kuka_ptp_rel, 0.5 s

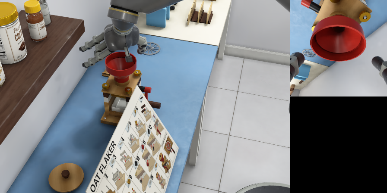R joints -31 43 -22 82 -32 57 -25, 745 80 279, 28 -39 -88, 81 58 0, 125, tips 0 -75 176, 30 122 159, 0 73 179, -30 123 159. Torso joints 907. Base. Camera 236 1090 1098, 28 -68 -67, -93 -38 -1

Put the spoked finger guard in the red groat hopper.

PTP_REL {A1 4.80, A2 -0.51, A3 2.75, A4 -2.05, A5 0.83, A6 2.16, A7 -9.49}
GRIP(107.8)
SET_thumb({thumb_x 0.0, thumb_y 12.1, thumb_z 0.1})
SET_index({index_x 0.0, index_y -1.3, index_z 1.0})
SET_middle({middle_x 0.0, middle_y -9.6, middle_z -0.9})
